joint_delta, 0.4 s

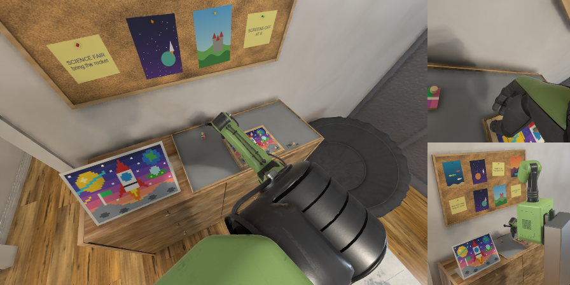R joints 11 32 89 -82 60, 500 -454 63, -1 0 -100, 48 -88 0, 17, tips 15 31 125, 24 63 125, 7 63 125, -10 40 66. Torso joints 914. Base. Head -40 52. Camera 108 -49 712, 47 -39 -79, -64 -77 0

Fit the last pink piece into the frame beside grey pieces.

R604446374617301499t500500500i500500500m500500500r500500500 B500500500
